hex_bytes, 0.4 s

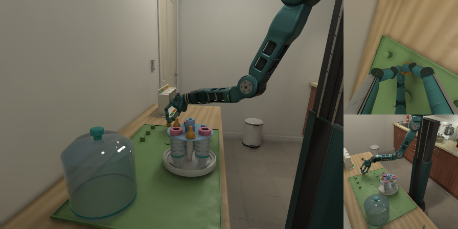R -21 352 1048, -54 82 19, 78 58 -25, 5, tips 0 -5 150, 11 6 152, -12 7 151. Base. Camera 421, 0 30 96, 100 1 0

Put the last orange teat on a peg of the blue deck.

5E879B4537608C55AAFFF800800800800800800800800800800800800
